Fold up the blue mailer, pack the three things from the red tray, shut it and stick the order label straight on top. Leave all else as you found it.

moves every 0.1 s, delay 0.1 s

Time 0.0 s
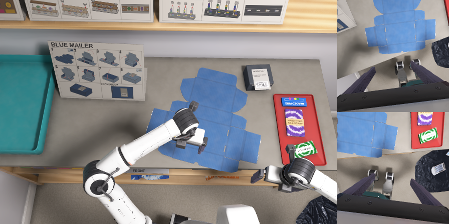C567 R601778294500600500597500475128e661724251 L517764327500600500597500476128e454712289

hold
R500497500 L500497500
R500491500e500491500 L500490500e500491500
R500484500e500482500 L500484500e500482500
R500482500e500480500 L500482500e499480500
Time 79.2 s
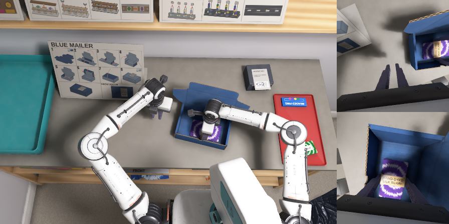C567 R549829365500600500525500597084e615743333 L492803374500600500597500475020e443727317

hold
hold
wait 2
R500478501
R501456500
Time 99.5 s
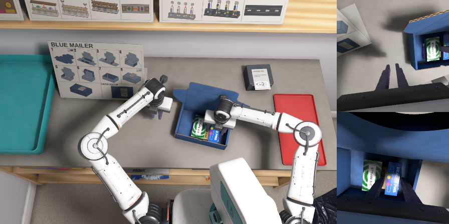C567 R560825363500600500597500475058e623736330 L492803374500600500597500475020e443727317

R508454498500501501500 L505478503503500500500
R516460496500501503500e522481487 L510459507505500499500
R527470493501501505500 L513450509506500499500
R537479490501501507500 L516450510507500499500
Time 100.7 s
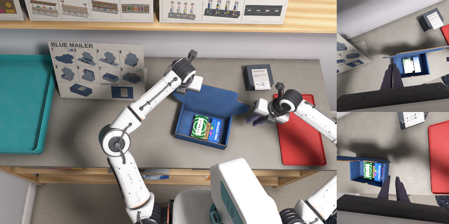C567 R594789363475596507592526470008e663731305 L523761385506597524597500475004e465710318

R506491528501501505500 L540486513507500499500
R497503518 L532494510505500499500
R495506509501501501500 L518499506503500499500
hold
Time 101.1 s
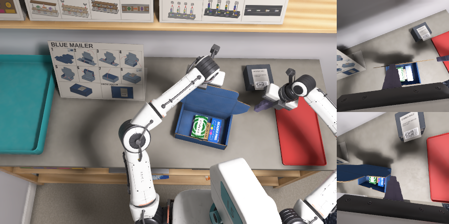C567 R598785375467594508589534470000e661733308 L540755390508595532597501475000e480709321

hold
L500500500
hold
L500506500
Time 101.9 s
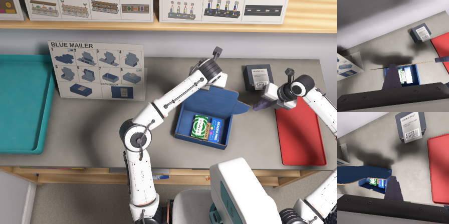C567 R598785376467594509589535469000e661733308 L542759390508594533597500475000e479709321

L498505490e491499496
L496507486499501500500e488497494
L495510481
L495516478
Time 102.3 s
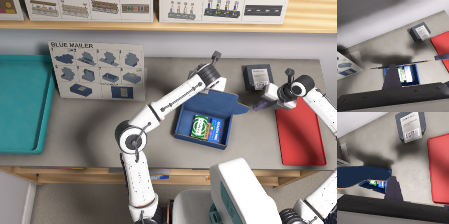C567 R598785376467594509589535469000e661733308 L541759386509594534597500474000e475707319

L494521477
L495528481
L496535486
L498536492e493505502
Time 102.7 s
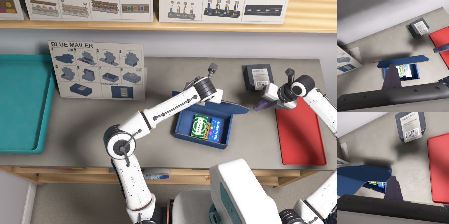C567 R598785375467594509589535470000e661733308 L538763377509593535597500474000e468706315

L498531495e496504502
L499528498
L500526502
L501522505
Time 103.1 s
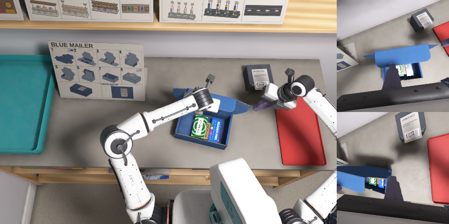C567 R598785376467594509589535469000e661733308 L538776374509594533597500474000e465708316

L501518506
L501515508
L502513509
L501508507
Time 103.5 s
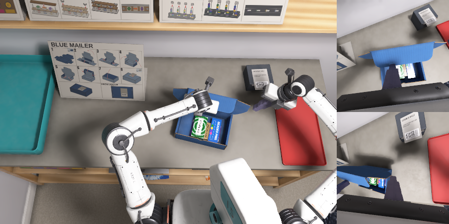C567 R598785376467594509589535469000e661733308 L538784376509594533597500474000e466711319

L500502502
L498493494
L497482488
L496468483e494485484
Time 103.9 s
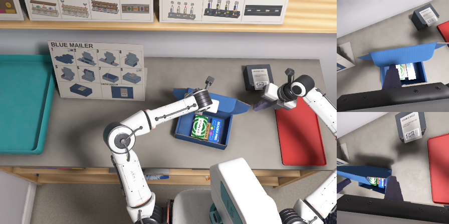C567 R598785376467594509589535469000e661733308 L538784377509594533597500474000e466712320

L492461482e491485481
L479473494496500497500e481499489
L465491509491500495500e474515499
L457499518489499494500e474521503
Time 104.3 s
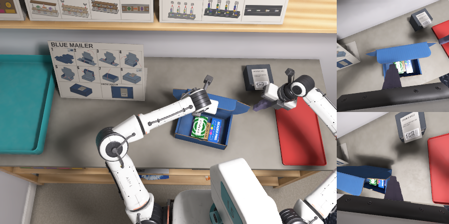C567 R598785376467594509589535469000e661733308 L534770371510594531597498474000e461708314

L457500518489499493500e478521504
L459501519489500493500e485520507
L462505523488500493500e495519513
L469512529488500494500
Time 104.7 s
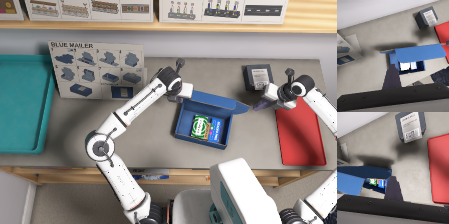C567 R598785376467594509589535469000e661733308 L515770380520597515596484476000e451717316

L476517532489500494500
L484518531491499495500
L489516529493499496500
L494516525494500496500
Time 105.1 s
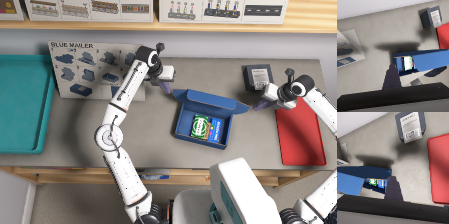C567 R598785376467594509589534469000e661733308 L505776393529596498594471480000e457727326

L501519516496500497500
L507520508498499499500
L506511504
L502503502
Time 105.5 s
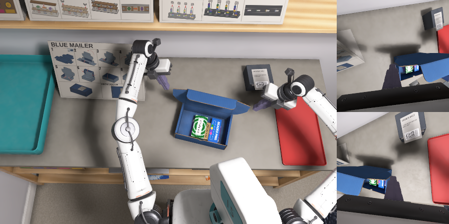C567 R598785376467594509589534469000e661733308 L505784400533594490592465483000e468735334

hold
hold
L500500500
hold
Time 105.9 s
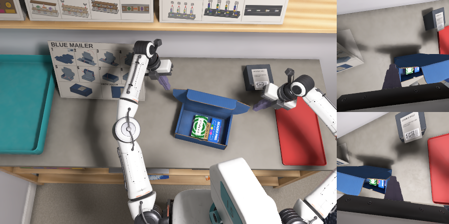C567 R598785376467594509589535469000e661733308 L505785401533594491592466483000e468735334

R497500500 L502500499
R493500501 L506500497
R491500501 L508500495
R490500500 L508500494
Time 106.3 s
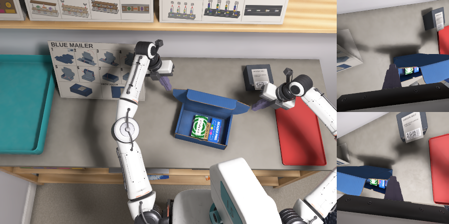C567 R596785376467594509589535469000e661733308 L507785400533594491592466483000e468735334

R490501495 L507501491e490493494
R491503490 L505503487
R488503484500499500500 L505503481
R486503479 L504503476
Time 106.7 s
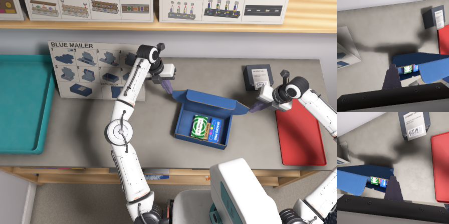C567 R593785373467594509589534469000e660732309 L508785395532594492593467483000e463732331

R483502478 L507502473
R479501482e498495499 L513501474
R475501488e492492503 L519501478
R472501493e487492508 L523501481
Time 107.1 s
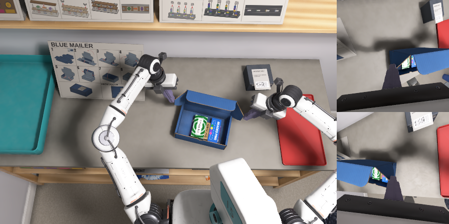C567 R585786365468594509589534470000e661731307 L511786384532594492593467483000e452730325

R472501498 L525501486
R472501503 L526501491e508494502
R491501502 L509500498
R519500497 L482500506
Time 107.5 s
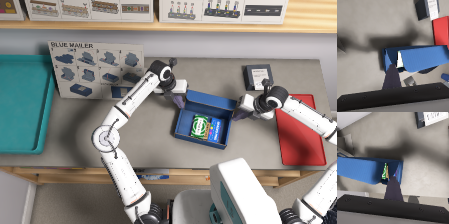C567 R574786365468594509589534470000e655728311 L520786379533594491593466483000e453728325

R536499499 L468500514
R538499506 L468500522
R532500514e510504492 L477501526
R523501517e502502499 L487501525
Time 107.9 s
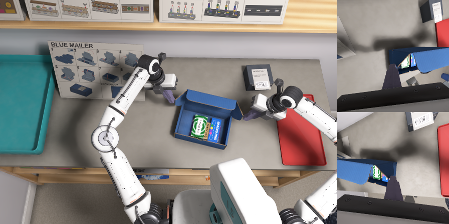C567 R588785366467594509589534470000e662731306 L508786387533594491592466483000e452730325

R512500513 L495500517
R504500506 L499500508
hold
R500500500
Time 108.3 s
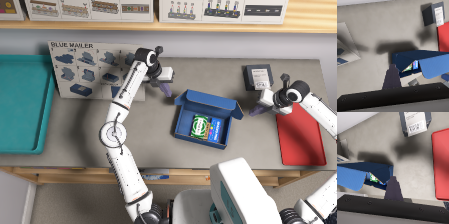C567 R593786370467594509589534470000e662732306 L506786393533594491592466483000e458732329

hold
R490501507 L511499502
R473501517 L529499505e519496506
R467501519 L536500504
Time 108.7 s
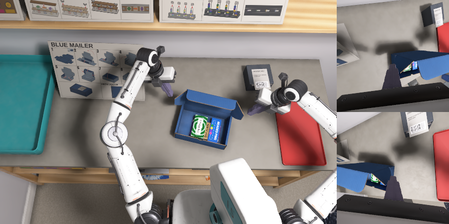C567 R590786372467594509589534470000e661732308 L510785393533594491592466483000e459732329

R473501513 L529500501
R480499507500501500500 L521500498
R483499505 L518500497
R487500500 L511501494
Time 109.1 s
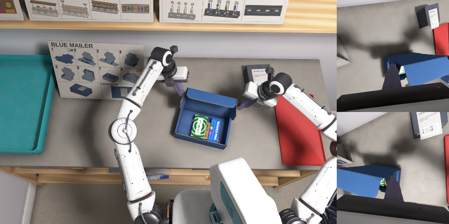C567 R579786378468594508589533469000e651730316 L521785393533594491593466483000e466731332

R492501493 L504502490
R491504482e508497493 L501505481
R489509472e512497490 L499510471500501499500
R488515467e513500491 L498516466e468497482
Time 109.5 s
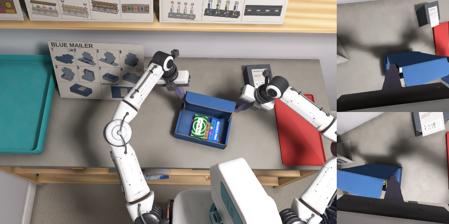C567 R577786373469594509589533469000e651729315 L521786388532594492593467483000e462730330

R488521468e512504493 L498521466e471501483
R489527472e510506495 L498527470e476506487
R490531476e508508498 L499531474e480509490
R492534481e506509500 L500534479
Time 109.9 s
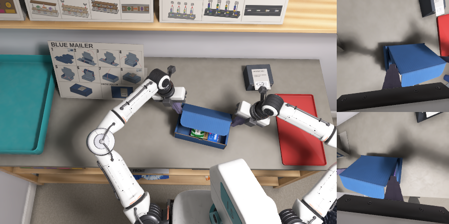C567 R573795360469594510589533469000e656729311 L518795375532595493593467483000e449730323

R493535484 L501534482
R502526488 L495525489
R515510491 L485511498
R517489491500499501500 L486494514
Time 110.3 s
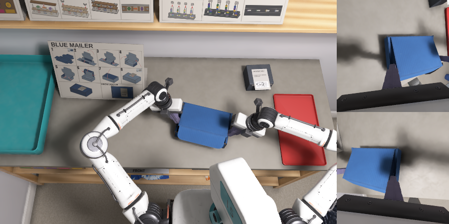C567 R573806354468594509589533469000e658733311 L515806369532594492593467483000e442734320

R507469490 L497481531500501499500
R499458489500498500500e501482490 L512476539500502500500e534493523
R497455488500498500500e498480491 L521477538501503500500e542492525
R490458489500498500500e492481496 L532484528501503500500e541496522
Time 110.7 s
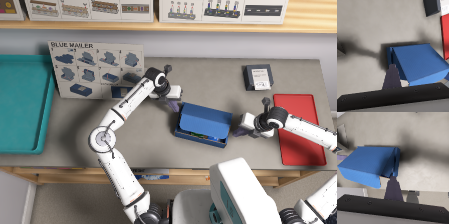C567 R576793350467594509589534471000e662730305 L516798382533594491592466481000e449734325

R480464491500498500500 L543495513501502500500e536499517
R468476496500498499500 L550503503502502500500e532499513
R459490500501498500500 L552505499e531500511
R454499503501498500500 L539504499501501500500e524500507
